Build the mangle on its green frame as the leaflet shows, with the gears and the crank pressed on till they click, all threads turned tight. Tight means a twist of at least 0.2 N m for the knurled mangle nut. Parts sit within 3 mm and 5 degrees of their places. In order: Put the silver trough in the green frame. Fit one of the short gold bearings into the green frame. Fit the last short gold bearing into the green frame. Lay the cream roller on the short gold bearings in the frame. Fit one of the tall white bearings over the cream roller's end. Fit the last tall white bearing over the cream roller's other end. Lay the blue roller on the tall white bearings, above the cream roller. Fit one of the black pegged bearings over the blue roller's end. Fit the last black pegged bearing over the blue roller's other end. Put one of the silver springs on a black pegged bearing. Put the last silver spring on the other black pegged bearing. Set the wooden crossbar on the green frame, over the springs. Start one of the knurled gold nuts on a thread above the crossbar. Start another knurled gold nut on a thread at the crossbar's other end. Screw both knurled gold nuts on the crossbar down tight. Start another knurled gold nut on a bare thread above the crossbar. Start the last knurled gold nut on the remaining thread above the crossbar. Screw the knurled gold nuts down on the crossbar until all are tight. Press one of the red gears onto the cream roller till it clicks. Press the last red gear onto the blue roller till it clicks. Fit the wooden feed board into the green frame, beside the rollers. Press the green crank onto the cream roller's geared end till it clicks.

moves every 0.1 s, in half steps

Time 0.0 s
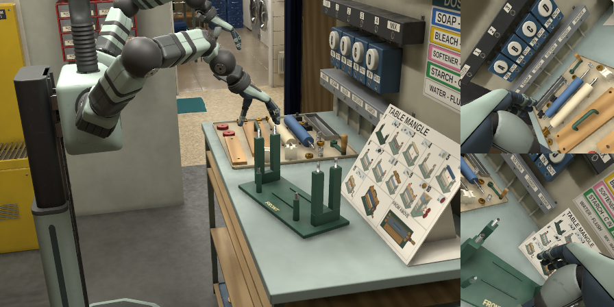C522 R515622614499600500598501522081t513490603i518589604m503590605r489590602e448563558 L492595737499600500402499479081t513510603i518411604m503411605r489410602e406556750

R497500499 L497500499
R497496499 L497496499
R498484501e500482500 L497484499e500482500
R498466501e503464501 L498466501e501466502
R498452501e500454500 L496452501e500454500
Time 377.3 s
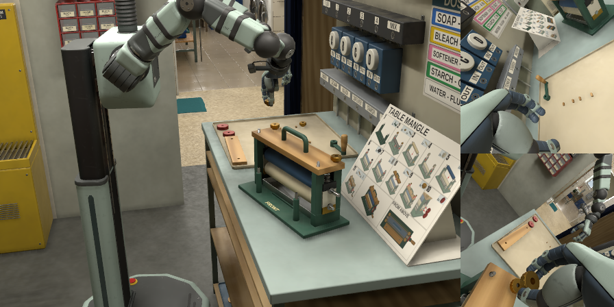C522 R525615637500600500483500598020t513522605i520554606m505555605r492536548e475541619 L543634760500600498430502572036t513485604i520436606m505436605r492466555e467549787

Rt500508498i499496499m500497499 L541548538500464500500
Rt500509498i499495499m500496499 L541548538502464499500
Rr500501499 L542548539502462499500
Rt501510498r500501498 L541548538502462499500
Rt501509498 L541548538502464499500
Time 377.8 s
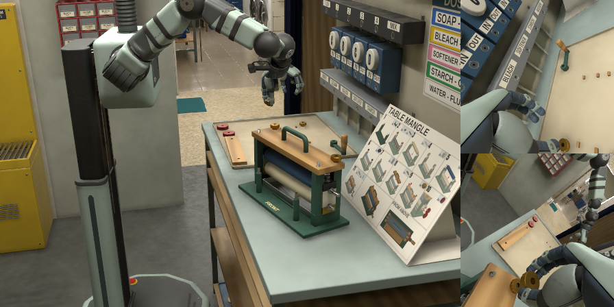C522 R525615637500600500483500598020t513522604i520554606m505555605r492536548e475541619 L555647771500600499410500543036t513485604i520436606m505436605r492466555e474559786

Rt501507499i499496499m500497499 L541548538501464497500
Rt501505499m500498499 L541546538501464497500
Rt500504499i500497499r500499501 L538546536500466500500
Rt500504499i500498499r500499502 L532536530500472500500
Rt500504499r500499503 L522528523502478499500
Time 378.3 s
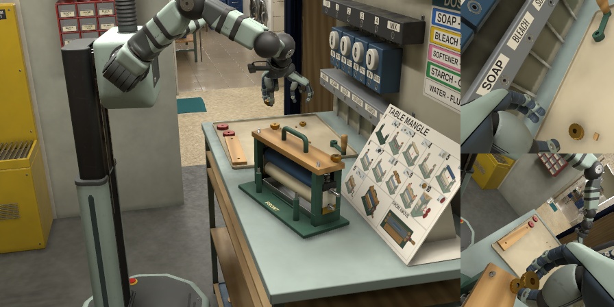C522 R525615637500600500483500598020t513521605i520554606m505555605r492535548e475541619 L565658780499600499401500516036t513485604i520436606m505436605r492466555e482571782

Rt500506498i499497499 L512514511
Rt501510498i499495499m500496499r500500501 L503506503501496497500
Rt501514496i499493498m500494498r500501499 L498500501
Rt502519495i499490497m500492497r500501498 L496500499500500500500
Rt501517495i499491497
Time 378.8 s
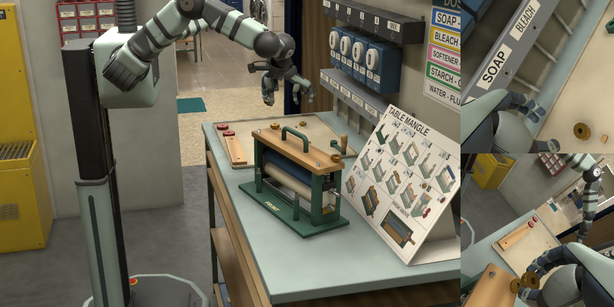C522 R525615637500600500483500598019t513523604i520554605m505555605r492536549e475541619 L567660782500600500400500508036t513485604i520436606m505436605r492466555e483573781

Rt501514497i499493498m500493498r500501498 L497502499
Rt501511497i498494498m500495498 L498516494
Rt501509498i498495499 L497532490
Rt500507498i499496499m500497499 L497554484498500501500
Rt500506499i500497499r500499500 L497570478
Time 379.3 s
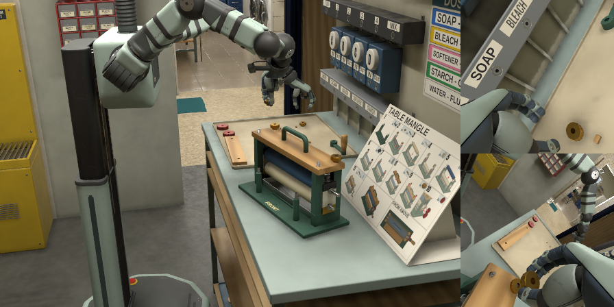C522 R525615637500600500483500598019t513522605i520554606m505555605r492537547e475541619 L567667780500600500400500508036t513485604i520436606m505436605r492466555e485577780

Rt500505499m500498499r500499501 L497570482
Rr500499502 L498560492
L497546499500500500500
Rt501508498i499496499m500496499 L497532499
Rt501510498 L497516499
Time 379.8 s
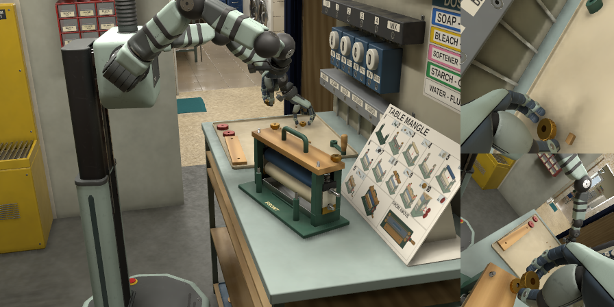C522 R525615637500600500483500598020t513522605i521554605m505555605r492535549e475541619 L567681777499600499400499508036t513485604i520436606m505436605r492466555e488589777

Ri499495499m500495499r500500499
Rr500501498
Rt501508498i499495499m500496498 L498500501
Rt501505499i499497499m500497499
Rt500504499m500498499r500499501
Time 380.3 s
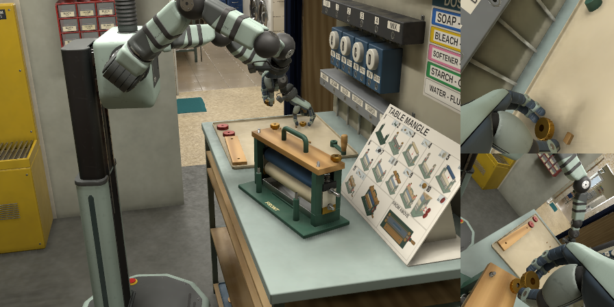C522 R525615637500600500483500598020t513522605i520554606m505555605r492536547e475541619 L567682778499600499400499508036t513485604i520436606m505436605r492466555e488589777

Rt500504499i499498499r500499502 L501500502
Rr500499503
Rt500507498i500497499
Rt501510498i500495499m500496499
Rt501513497i499494499m500494498r500500498
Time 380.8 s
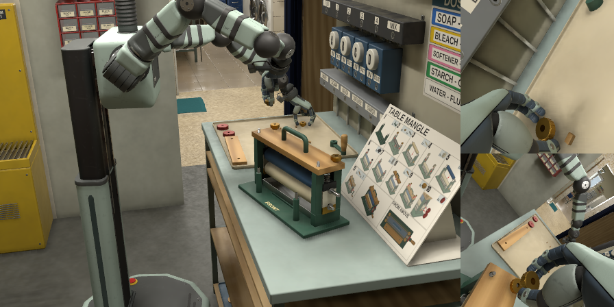C522 R525615637500600500483500598020t513522604i520554605m505555605r492535550e475541619 L568682778499600499400499508036t513485604i520436606m505436605r492466555e488590777

Rt501515496i499493498m500493497
Rt501512497m500494498
Rt501509497i499495498m500495498r500501498 L498500501
Rt501508498i499496499m499496499
Rt500507498i499497499
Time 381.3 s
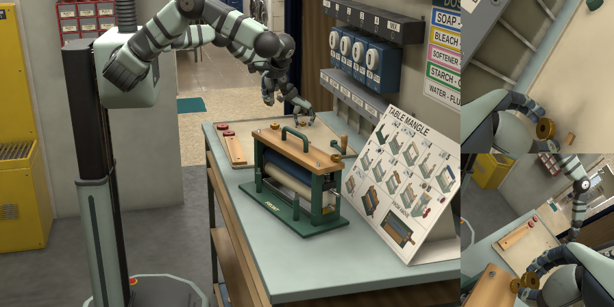C522 R525615637500600500483500598019t513522604i520553605m505555605r492536547e475541619 L568682778499600499400499508036t513485604i520436606m505436605r492466555e488590777

Rt501510498i499495499m500495498 L498500501
Rt501511498
Rm500494498
Rt500510498m500495499 Lt500498500i500504499m501502500
Rt500508498i499496499m500496499 Lt500496500i500506499m501504500
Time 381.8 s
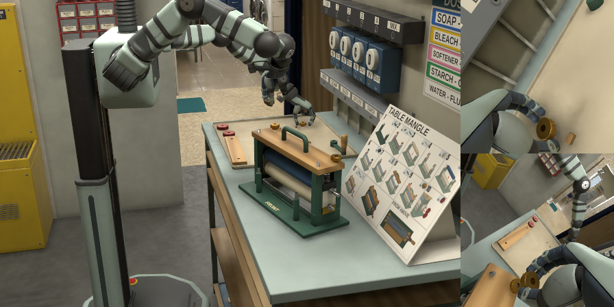C522 R525615637500600500483500598019t513522605i520554605m505555605r492536547e475541619 L568682778499600499400499508035t513485604i520437605m505437605r492466555e488590777

Rt500506499i499497500m500497499r500500501 Lt500496500i500505500m500504500
Rt500504499m500498499 Lt500496500i500504500m500504500
Ri500498499r500499502 Lt499496500i500504500m500504500
Rt500503499r500499503 Lm500504500
Ri500499499m500499499r500499503 Lt500496500m500504500
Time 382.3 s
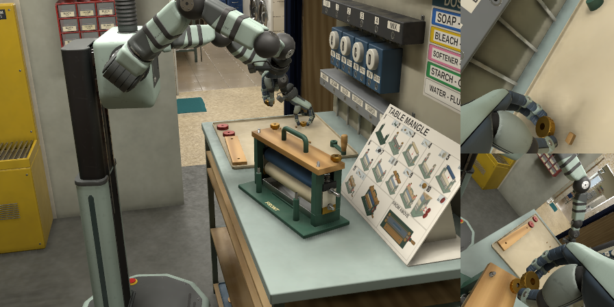C522 R525615637500600500483500598020t513521605i520554605m505555605r492535549e475541619 L568682778499600499400499508023t512480604i520444605m505443605r492466555e488590777

Rm500498499r500499503 Lt500499500i499500500m499500500
Rt501507499i499497500m500497499 Lt501491498i499504499m500503499r500500499
Rt501511497i499495499m500495498r499500500 Lt502483495i498508498m500506497r500500497
Rt501516496i499492498m500492497r500501498 Lt502481494i499510497m500508497
Rt501513497i499493498m500493498 Lt502481494i499512497m500508497e504500492
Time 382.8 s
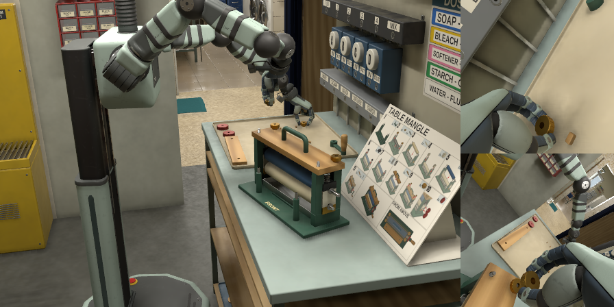C522 R525615637500600500483500598019t513523604i520554606m505555605r491535551e475541619 L568682778499600499400499508019t513476604i520444605m505446604r492466553e488590777

Rt501510497i499494498m499495498r500501498 L497500499500502500500t501487496i499510497m500506498r500500498e512496477
Rt500508498i499496499m499496499r500501498 Lt501488497i498509498m500505499r500500498e514496471
Rt500506499i499497499m500497499 L499500496r500500498e512498471
Rt500505499i499498499r500500499 Lr500500498e512502471
Rr500499501 Lt501489497i499508498m500504499r500500498e512506471
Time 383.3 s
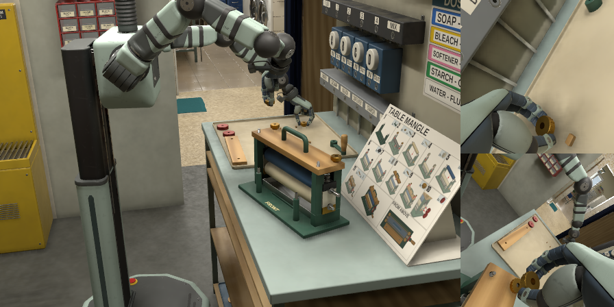C522 R525615637500600500483500598020t513522605i520554605m505555605r491536548e475541619 L568682778499600500400499509019t513477604i520445605m505446605r492466550e491589770

L497500499t501490498m500503499r500500498e510506472
Rt501507499 Lt501491498i500507498r500499498e511510474
Rt501509498i500496499m500496498 L497500497t501492498i499506498m500502499e510510472
Rt501510498r500500499 Lt501492498e511514474
Rr500501498 L497488499t501493498i499505499r500499499
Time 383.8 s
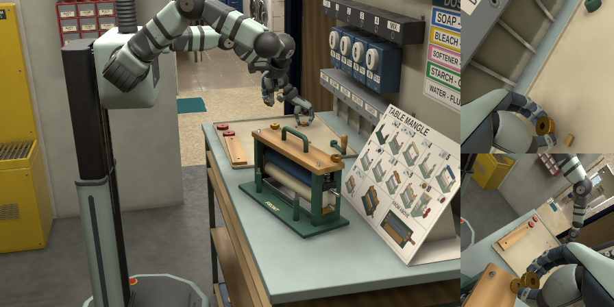C522 R525615637500600500483500598019t513522605i520554605m506555605r491535549e474541619 L568682778499600500400499508019t513478604i520445605m506446605r492465548e493590763

Rt500509498 L499470498t501492498e504480486
Rm499495499 L497446499t501490498i499506499m499503499e502456487
Rt500508498 L497424499t501489497i499507498e500438487
L484410503498498501500e493420485
Rt501507498m500496498 L468404504500492500500e487402479
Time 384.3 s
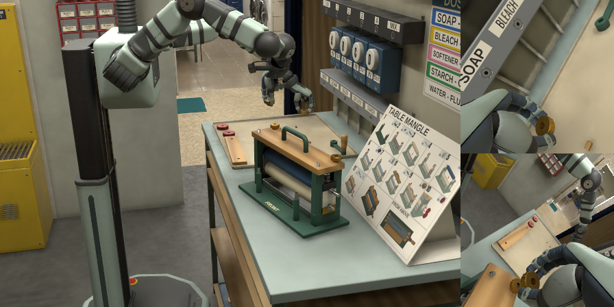C522 R525614637500600500483500598019t513523605i521554605m505555605r491536547e474541619 L567666778499600499400499508019t513477604i520445606m505446605r492464547e493577759

Rm500497499 L442416508500486500500t501492498e478396469
Rt500506499i499497500r500499501 L424426511500480500500t501490498
Rt500508498m500496498 L414434514500478500500t501488497i499508498m500504499
Rt500510498i499495499m500495498 L412440513500478500500t501486496i499509497m500505498
Rt500508498i499496498m500496498r500501500 L412440513500476500500
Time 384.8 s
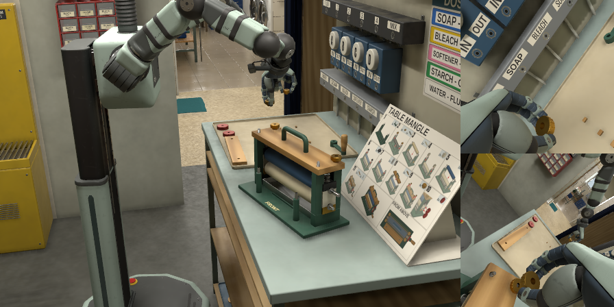C522 R525615637500600500483500598019t513522604i520554606m505555605r491535548e475541619 L548646781500600499400500490019t512477604i520445605m505446605r492464547e484550750

Rt500506499i499497499m500497499 L412440513501476502500
Rt500505499i500498499m500498499r500500501 L410440515501476502500t502487497
Rt500508498i500497499m500496499 L410440515500478500500
Rt501510498i499496499r500499500 L410440513498478501500e443446465
Ri499495499m500495498r500500499 L410440513499476503500i499508498m500504499e440450462
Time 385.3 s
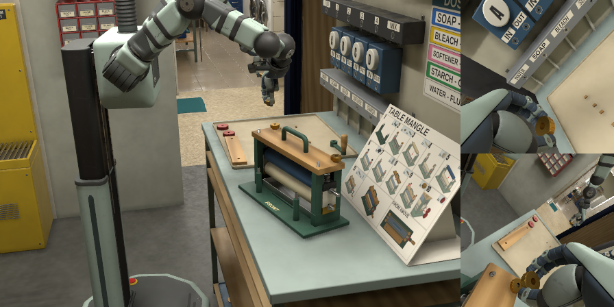C522 R525615637500600500483500598019t513522605i520554605m505555605r491535549e475541619 L524629785500600499405500469018t512477604i520446605m505447604r492464547e470533742

Rt501511497m500494498r500501498 L414440512501476502500
Rt500509498 L416442513500478500500t502489497
Rt500508498i499496499m500496499 L426452512500482500500t502491498i498506499m500503499
Rt500506498i499497499m500497499 L444464509501486502500t501493498m500502499
Rt500505499r500499501 L468478506501492502500t501496499i499504499m501500500r500500501
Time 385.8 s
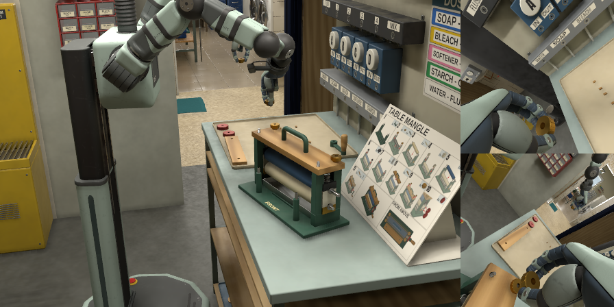C522 R524615637500600500483500598019t513523605i520554606m505555605r491536547e475541619 L506616787501600500412500453019t513477604i520445606m505446605r492464547e454523734

Rt500504499i500498499m500498499r500499502 L486492502r500501502
Rt500507499i500497500m500496499 Lt501496499r500501503
Rt500509498i500496499 Lm500501500
Rt501511497i499495499m500494498r500500499 Lt501495499
Rt500509498m500495499r500501499 Lt501493499i499505499m499502500 B500498501
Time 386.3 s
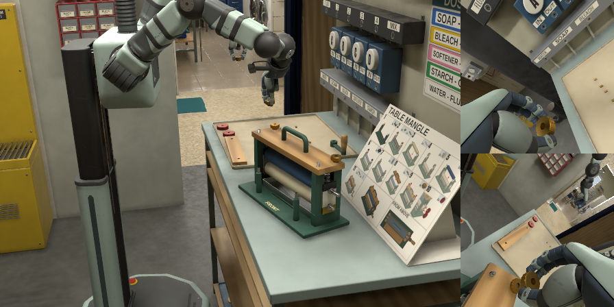C522 R525615637500600500483500598019t513523604i521553606m505555605r492535549e475541619 L503614788500600500413500451020t513478604i520445606m505446605r492465550e452522733

Rt500507498i499497499m500497498 Lt501492498m500502499r500500499 B500493503
Rt500505499i499498499m500497499 Lm500502499 B500487505
Rt500504499m500498499r500499502 Lt500494499 B500480508
Rm500497499 Lt500495500i499505499m500501500 B500473510
Rt501508498i500496499m500495498 Lt500495499r500500501 B501466513
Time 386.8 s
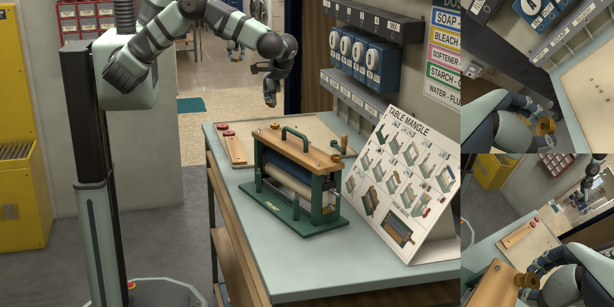C522 R526614632500600499480501598020t512522604i520554605m505556605r492535549e476541612 L501615782500600500414500449020t512478605i520445606m505446605r492465549e451522726

Rt501511497i500495499m500494498r500500499 Lt501495499i499504499 B501460515
Rt501513497i499494499m500493498 B501455517
Rt501513497r500501498 Lt501496499r500500501 B501451519
Li500503499m500500499 B501446521
Rt501510498i499495499m500495498r500501499 Lt501497499r500501502 B501442522
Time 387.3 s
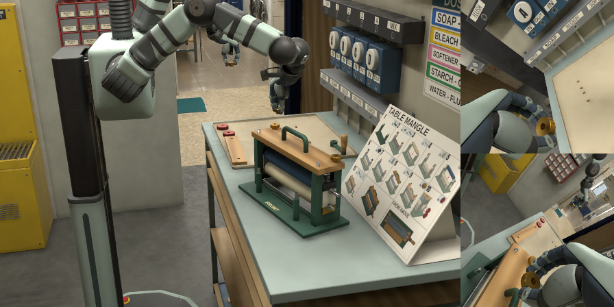C522 R530614616500600500474501597019t513523604i520553606m505555605r491536548e482541593 L495615764500600500418500443020t513479605i520445606m505446605r492465550e450522705

Rt500507499i500496499m500496499 B502439523
Rt500505499i500497499m500497499 Lt501495499i499504499m500501500 B502437525
Rt500504499i500498499m500498499r500499502 Lt501491498i499506498m500503499r500500499 B502435526
Rt500504499i499499499 Lt501486497i499508498m500505499r500500498 B502433526
Rt500503499r500498503 B502433525
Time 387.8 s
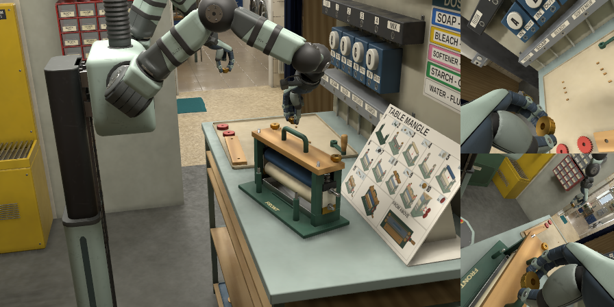C522 R539615593500600500465500594020t512522605i520553605m505555605r492536549e493541566 L490614738500600500423500436019t513478604i520446605m505447605r492466551e450522675

Ri500499500m500498499r500499503 Lr500500498 B501434525
Rt501505499i500498500m500497499 Lt501491498i499506498m500503499r500500498 B501435525
Rt501509498i499496499m500496498r500500501 Lt501494498i499505498m500502499r500499498 B502436525
Rt501512497i499495498m500494498r500501498 Lt501495499i499504499m500501500 B502439524
Rt501511497m500495498 Lt501496499r500499501 B502443522
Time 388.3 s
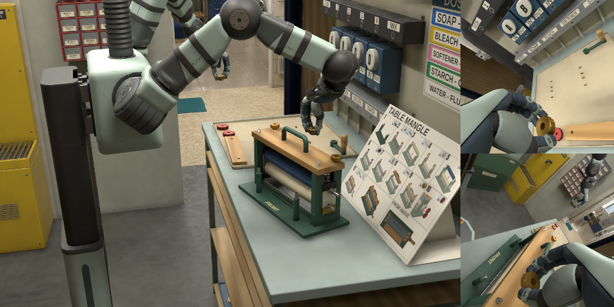C522 R549615571500600500457500590019t513522604i520553605m505555605r492535551e506541540 L487614710500600500429500429020t513478604i521445605m505446605r492465548e453522644

Rt501510498i499496499 Lt501495499 B501446520
Rt501511497i499495499m500494498r500501498 B501450519
Rt501513497i499494499m500493498 Lr500500501 B501456517
Rr500501498 B501462515
Rt500511497i499495498m500494498 B500467513
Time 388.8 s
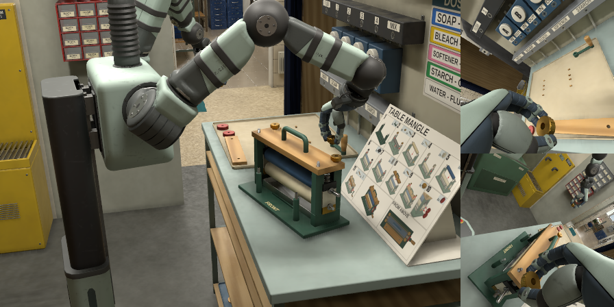C522 R558615556500600500451500587019t513523604i520553606m505555605r491536548e517541522 L487614690500600500434500425020t513478604i520445606m505446605r492465550e457522623

Rt500509498i499496499m500496499 Lt501496499r500501501 B500473511
Rt500506498i500497499r500499500 Li499504499m500501499 B500480508
Rt500505499i500498500m500497499r500499501 B500487505
Rt500503500i500498500m500498499r500499502 Lt500495499 B500493502
Ri499499500r500499503 Lt500493499i499505499m500502500
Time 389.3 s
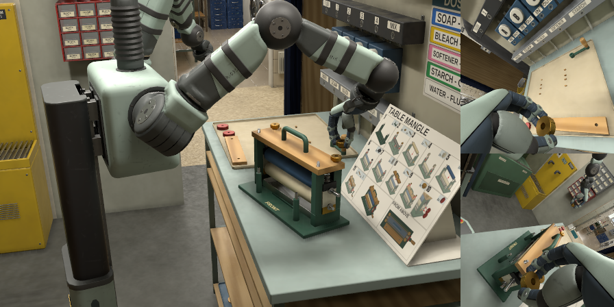C522 R561615550500600500448500586020t513522605i520554606m505555605r492536548e521541516 L487614683500600500436500423020t513478604i520445606m505446605r492466551e459522614

Rt500503499r500499503 Lt501490498i499506498m500503499r500499499
Rt500503499r500499503 Lr500499498
Lt501493499i499505499m500502499
Rr500500502 Lr500499498
Rt500505499i500498499 Lt501494499m500501500r500500499
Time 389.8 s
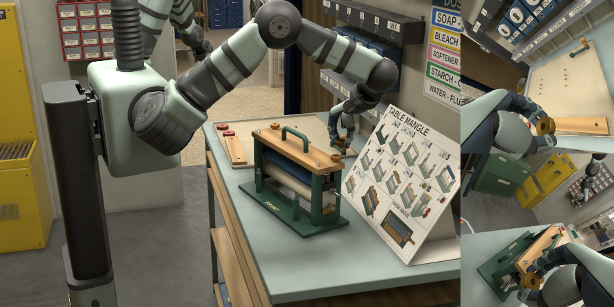C522 R561615551500600500448500586021t513521605i520554606m505555605r492534552e521541516 L487614683500600500436500423020t513478605i520445606m505447605r492465549e459522614

Rt500506499m500497499 Lt501495499i500504499
Rr500500499 Lr500501501
Rt500508498i500497499m500496498r500500498 Lt500496499m500501500r500501502
Rt500509498i499496499 Lt500497499i499503499
Rr500500498 Lm500500499r500500502 B498506499
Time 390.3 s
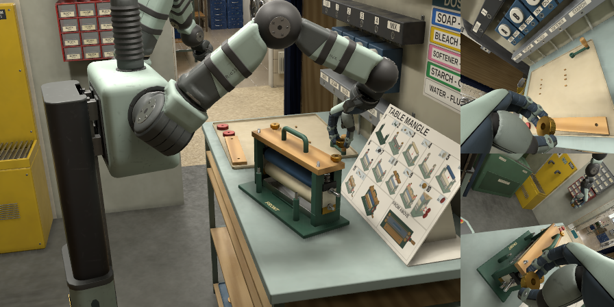C522 R561615551500600500448500586019t512522604i520553605m505555605r492535551e521541516 L487614683500600500436500423020t513479605i520445606m505446605r492465550e459522614

Rt501510498i499496499m500495499r500500498 Lr500500502 B493518498
Rt501511498i499495499 Lr500500502 B488533497
Rr500501498 Lt501493499i500504499m500501500 B484544496
Rt500508498i500496499r500501498 Lt501489497i499507498m500504499r500500499 B482549496
Rt500506498i500497499m500496498 Lt501487497r500500498 B483545496
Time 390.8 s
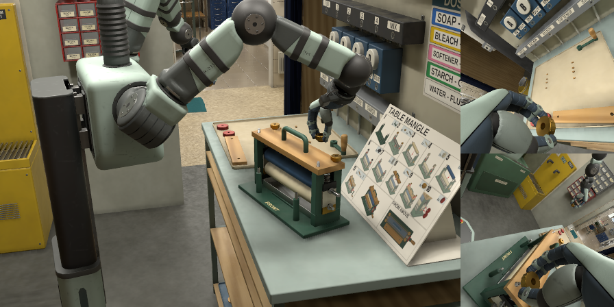C522 R548614564500600500449501586019t512523605i520553606m505555605r492535548e508541529 L475614697500600500436500423020t513478604i520445606m505446605r492465552e447522628

Rt500504499i500498499m500497499 Lt501489498 B488534497
Rt500504499m500498499r500500501 Lt501491498m499503499r500500498 B494518498
Rt500503499i500499500r500499503 Lt501493498i499506498m499502499r500500498
Rt501505499m500497499 Lt501494499i499505499m500501500r500499498
Rt501507498i499497499m500496498 Lt501495499i500504499r500499500
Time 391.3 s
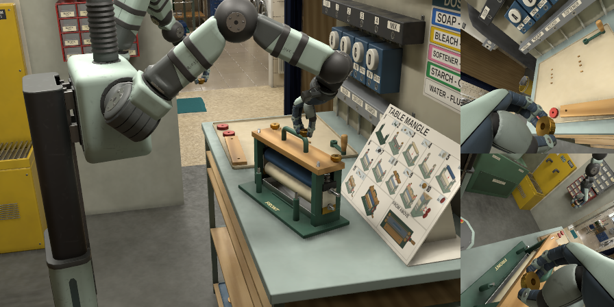C522 R543615570500600500450500587020t512522604i521554606m505556605r492535550e502541536 L471614704500600500435500424019t512478604i520445605m505447605r492465548e442522635

Rt501509498i499496499m500495498r500501499 Lt501494499
hold
Rt501511497i499495499m500494498r500501498 Lt501495499m500501500r500501501
Rt501513497r500501498 Lr500501501
Rt501512497
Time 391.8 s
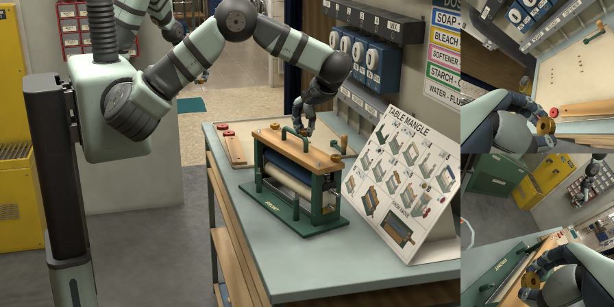C522 R542615570500600500450500587019t513523604i520553606m505555605r492536548e502541536 L470614704500600500435500424020t513478605i521445606m505446605r492465550e442522635

Rt501511497 Lt501496499i499503499r500500501
Rt500509498i499496499m500495499r500500499 Lt501497499m500500499r500500502
Rt500507499i499497499m500496499 Le486492509
Rt500506499r500499500 Lt501495499i499504499m500501499e460482521
Rt500505499i500498499m500497499r500499502 Lt501491499i499505499m500502500e444478530
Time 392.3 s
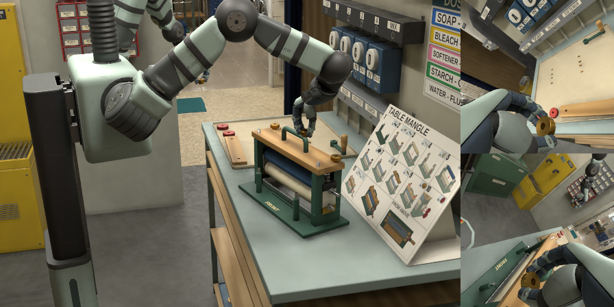C522 R542615570500600500450500587019t513522605i520553606m505555605r492536547e502541536 L470614704500600500435500424020t513479604i520445605m505446604r492465552e438520637

Rt500504499 Lt501487497i499508498m500505499r500500498e440482535
Rt500503499i500499500m500498499r500499503 Lt501484496i499510497m499506498e440486537
R500502500r500499503 L508502493500498500500t501489497i499508498m500504498e458492528
R502506499500498500500t500505499m500497499 L526504483500494500500t501492498i499505498m500502499r500500498e497500503
R504510499t500507499i499497499m500496499r500500501e506508492 L549508470502490499500t501495499i499504499m500501500r500499498e537508476
